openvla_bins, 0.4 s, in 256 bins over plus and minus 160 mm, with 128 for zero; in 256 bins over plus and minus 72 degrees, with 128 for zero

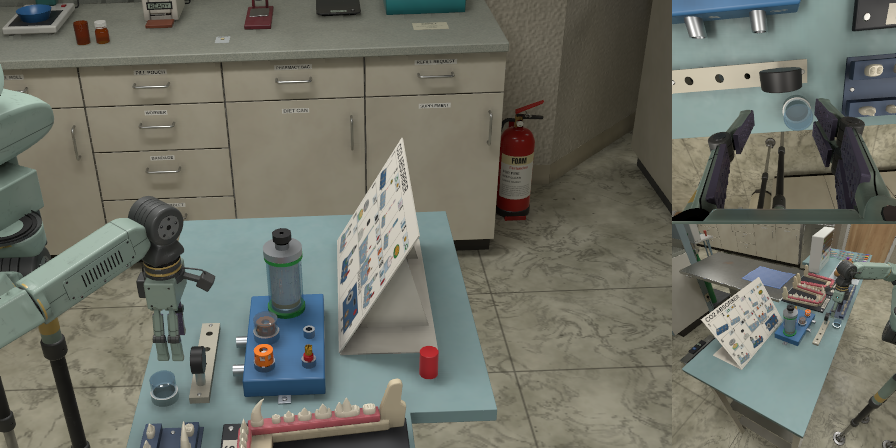R -289 206 1596, 4 86 50, -6 50 -86, 64. Base. Camera 1090, -3 -86 -50

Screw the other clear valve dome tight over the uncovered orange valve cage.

110 157 130 128 101 112 135 128 128 128
